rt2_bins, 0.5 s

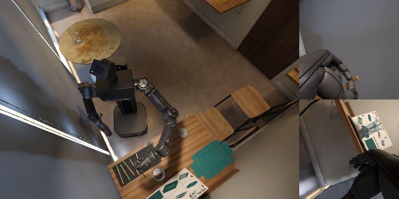R 301 -171 797, 45 4 -89, 56 77 32, 81, tips 13 -10 103, 18 89 104, 3 90 105, -11 90 102, -24 88 86. L 625 95 1189, -12 -69 -72, -82 47 -31, 0, tips 15 -29 90, 16 -43 91, 6 -37 56, -8 -35 50, -18 -34 45. Base. Camera 676 181 2205, -42 5 -91, 13 99 0

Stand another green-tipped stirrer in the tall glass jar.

0 128 128 128 128 128 128 0 128 128 128 128 128 128 128 128 128 128 128 128 128 128 128 188 169 143 82 172 161 254 128 128 128 128 128 128 128 128 128 128 128 128 128 128 128 128 128 128
